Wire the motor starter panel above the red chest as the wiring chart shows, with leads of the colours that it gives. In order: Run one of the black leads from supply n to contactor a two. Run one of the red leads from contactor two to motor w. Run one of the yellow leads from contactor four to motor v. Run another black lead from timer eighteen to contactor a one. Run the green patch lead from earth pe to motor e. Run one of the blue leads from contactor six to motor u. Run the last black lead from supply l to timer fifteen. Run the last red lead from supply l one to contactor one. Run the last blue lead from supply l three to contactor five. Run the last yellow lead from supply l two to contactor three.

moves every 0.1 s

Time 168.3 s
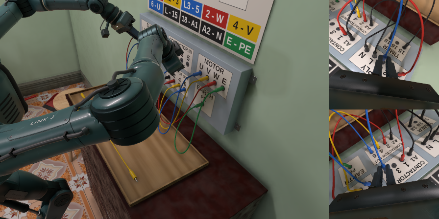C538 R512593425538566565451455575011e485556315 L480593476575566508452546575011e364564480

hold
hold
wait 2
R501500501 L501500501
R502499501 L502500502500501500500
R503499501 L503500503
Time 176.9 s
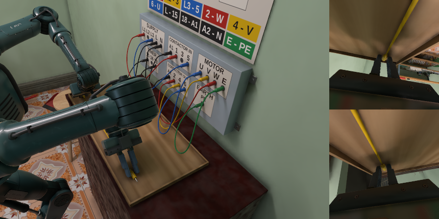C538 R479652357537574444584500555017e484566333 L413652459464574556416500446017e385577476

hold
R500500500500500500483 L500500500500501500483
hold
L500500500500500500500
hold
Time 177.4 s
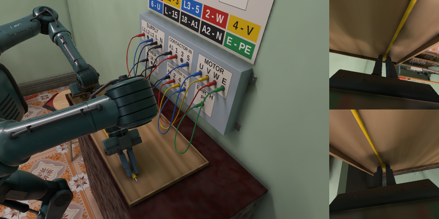C538 R479652357537574444584500555011e484566333 L413652459464574556416500446011e385577476

hold
hold
R499495500 L500495499
R499488501501499500500 L500487498500502499500
R498475503502495500500 L501474497500505498500
R497464504503491500500 L502464496499509497500
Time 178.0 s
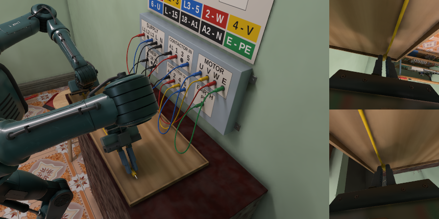C538 R479649357538575445583499556011e484563331 L413649459466575557415501448011e384574476

R497456505504487499500 L503457496499513496500e484464501
R498454506505484498500 L504454497499517495500e481459498
R501456510506482498500 L507456500499518494500e475465500
R503460514506481499500 L510460503498519494500e470476503
R506464519506481499500 L514464507498519494500
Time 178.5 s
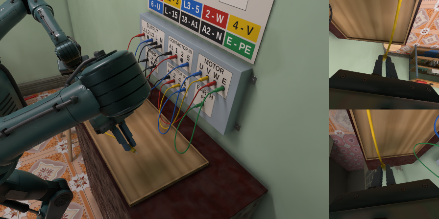C538 R478625362553578467562491578011e480547320 L416625458492578562403509476011e372558476

R508467524506481498500 L516467510499519494500
R509470529506481498500 L520470511499519494500
R509471534506481498500 L523471512499519494500
R509471538506481498500 L526471511499519493500
R509471542507481498500 L528471510499519493500
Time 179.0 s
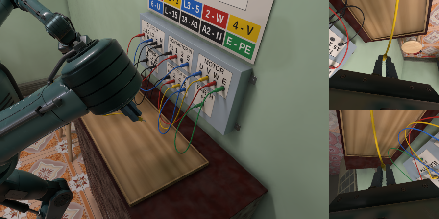C538 R482610375562578493535481592011e477541315 L425610463519579558402519506011e356556479

R508472544507481499500e495494500 L529472510499519493500
R508473545507481499500 L530473509498519494500
R507475545506480498500 L529476508499519494500
R506480544506480498500 L529480507499519493500
R505486542507481498500 L528486506499519493500
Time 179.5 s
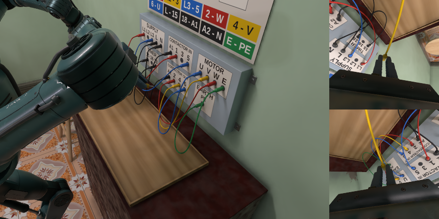C538 R486595400560576526498469595011e476540316 L442596468548576544414531541011e349558480

R505491540507481499500 L527491506498520493500
R508496537507481499500 L527496506498520494500
R512499534507481498500 L528498508499519494500
R517501531507481498500 L529500510499519493500
R521502528506481499500e510518496 L530501512499518493500
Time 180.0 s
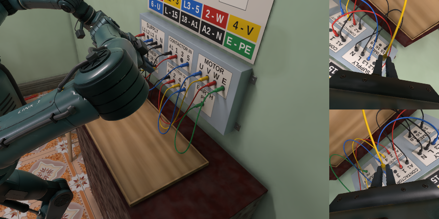C538 R489592418550570551469460586011e480547317 L455593471567571524434540564011e347564482

R525502524505484499500e508516498 L530501515499515495500
R528502520504489499500 L531500517499511496500
R529502518503494500500 L530500517499507498500e520500499
R527501517 L527501517500503499500e522497498
R521500513 L520500513
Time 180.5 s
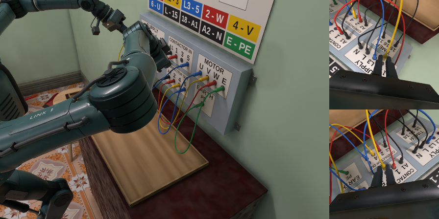C538 R504592431539565565451455575011e483554320 L472593481575566507453546575011e356566482

R514499508 L513500508
R506500504 L506500504
hold
R500500500
hold
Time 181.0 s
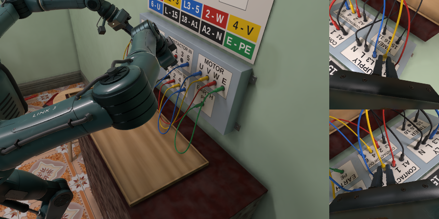C538 R508592433539565565452454575011e484555322 L475593483575566507453546575011e359566482

hold
R500500500500499500500
R501500500 L501500501
R502500500 L502499502
R503500501 L503499502
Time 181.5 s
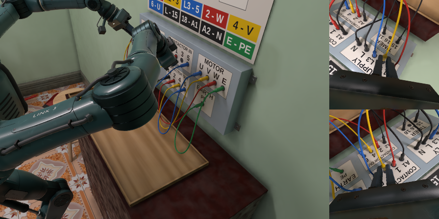C538 R508592433539565565451454574011e484556322 L475593484575566507453546575011e360566482

R504500502 L503500503
R504500502 L503500503
R504500503 L504500503
R504500503 L504500502
R504500503 L505500503
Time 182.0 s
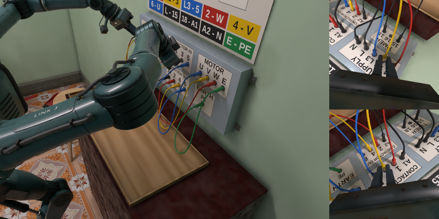C538 R510592434539565565451454574011e484556323 L477593485575566507453546575011e361566481

R505500503 L505500503
R505500502 L505500503
R506500502 L505500504
R508500503 L506500505
R509500503 L507500505
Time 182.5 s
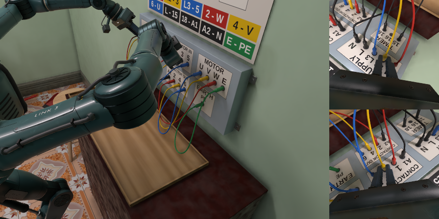C538 R512592435538565565451454574011e484557325 L479593486575566507453546575011e364566481

R509500503500500499500 L507500505
R510500503 L508500506
R511500504 L509500507
R512500504 L509500507
L508500506
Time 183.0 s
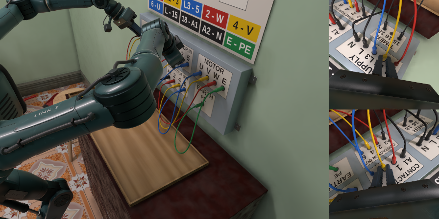C538 R513592436537566565450455574011e484558326 L480593487574567507452546575011e366566481

R508500502 L505500504
R504500501 L503500502
R502500500 L501500501
R500500500 L500500500
R498500499 L499500499501500499500
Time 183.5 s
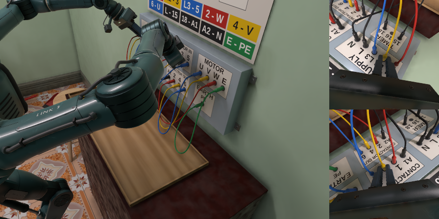C538 R513592436538565565450455574011e484558326 L480593487575566507452546575011e365566481

hold
L499500499
hold
hold
R499500499499500501510 L499500499500500500510
R499500499499500501506 L499500499500500500506
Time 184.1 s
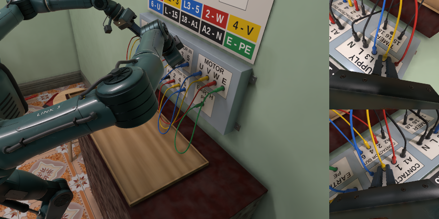C538 R513592436539565566450455574011e484557325 L480593487575565508453545576012e364567481

hold
hold
L501500501
hold
hold
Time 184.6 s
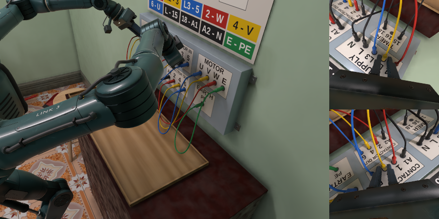C538 R513592436538566565451455574017e484557325 L480593487575565508453545576017e364567481

hold
R499497498 L497498499
R496495495 L493495499
R491492489 L486491498
R486490483 L479489495e481495502
R480488476 L470488492e472495502
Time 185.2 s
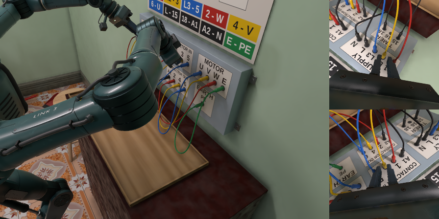C538 R511590433538566565451455574017e484555321 L476590486575565508453545576017e359566482

R474488471500500500540 L462488489500500501540e466497502
R470489467500500500540 L457489487499500501540
R467490466500500500540e494488466 L454490486499500500538
R466491465500500500535e493490467 L453491485
R466491466e492492468 L454491485
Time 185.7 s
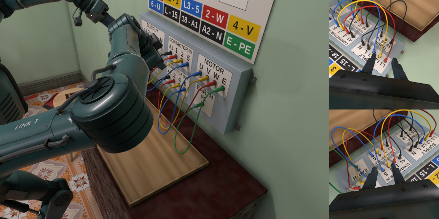C538 R494584415539565566450455574043e482550304 L453584479575565508453546575049e339567482

R469492469e493495472 L459492486
R474494474e493496478 L465494489
R482496481 L475495492
R489498488 L484497495
R494499494 L493499497
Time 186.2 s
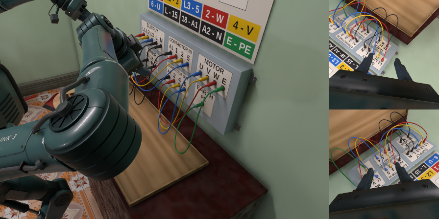C538 R483581403539565566450455574060e479548293 L438581473575565508453546575060e326572479

hold
hold
hold
hold
hold
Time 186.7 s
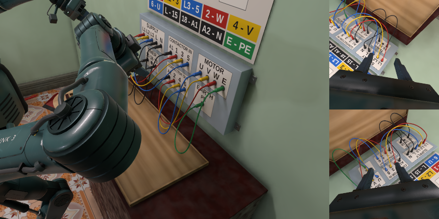C538 R482581402539565565450455574060e479548293 L436581473575566508453546575060e326572479

hold
hold
hold
hold
hold
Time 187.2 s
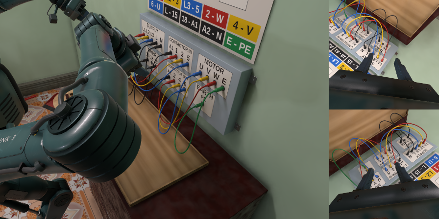C538 R482581402539565565450455574060e479548293 L437581473575566508453546575060e326572479

done
